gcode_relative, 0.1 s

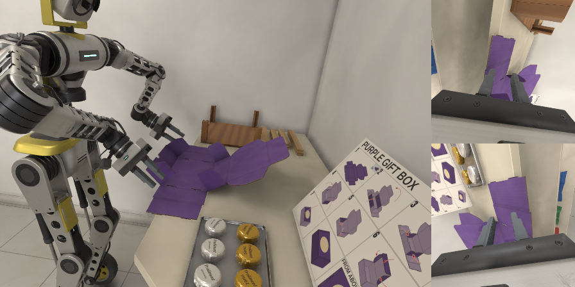R 404 -194 912, 76 0 -65, -65 0 -76, 33. L 378 218 896, 89 0 -46, 46 0 89, 33. Base. Camera 617 -885 1311, -7 93 -35, 99 11 10

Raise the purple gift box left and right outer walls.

T1 G91 G1 X-14.7 Y1.5 Z-8.0 A-0.4 B-6.3 C0.1 S32.5
T2 G91 G1 X-5.2 Y-0.8 Z-9.8 A-1.1 B-4.9 C-2.4 S35.5
